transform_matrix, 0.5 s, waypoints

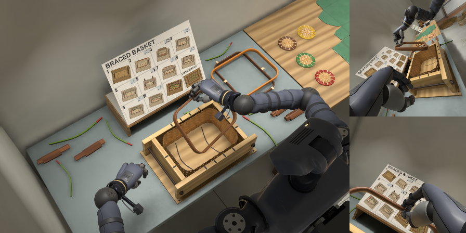R 578 -31 1085, 51 30 -80, 84 4 55, 0, tips 15 36 124, 24 50 126, 7 51 125, -10 43 56, -20 38 54. L 439 315 1023, 13 -28 -95, -39 87 -31, 14, tips 15 -32 125, 24 -61 125, 6 -61 125, -10 -40 66, -22 -39 60. Base. Camera -98 555 2410, 42 -31 -86, -59 -81 0
right matrix: -0.197 0.835 0.513 0.578 0.954 0.042 0.298 -0.031 0.227 0.548 -0.805 1.085; gripper: 0.000; thumb: 0.015 0.036 0.124; index: 0.024 0.050 0.126; middle: 0.007 0.051 0.125; ring: -0.010 0.043 0.056; little: -0.020 0.038 0.054
left matrix: -0.909 -0.395 0.132 0.439 -0.416 0.866 -0.277 0.315 -0.005 -0.306 -0.952 1.023; gripper: 0.014; thumb: 0.015 -0.032 0.125; index: 0.024 -0.061 0.125; middle: 0.006 -0.061 0.125; ring: -0.010 -0.040 0.066; little: -0.022 -0.039 0.060
base: 0.000 0.000 0.000

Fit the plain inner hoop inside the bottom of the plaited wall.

right matrix: -0.106 0.813 0.572 0.582 0.965 -0.055 0.257 -0.009 0.240 0.579 -0.779 1.078; thumb: 0.019 0.068 0.108; index: 0.019 0.034 0.117; middle: 0.005 0.038 0.116; ring: -0.011 0.043 0.055; little: -0.019 0.038 0.054
left matrix: -0.909 -0.395 0.132 0.439 -0.416 0.866 -0.277 0.315 -0.005 -0.307 -0.952 1.023; index: 0.024 -0.062 0.125; little: -0.021 -0.039 0.060
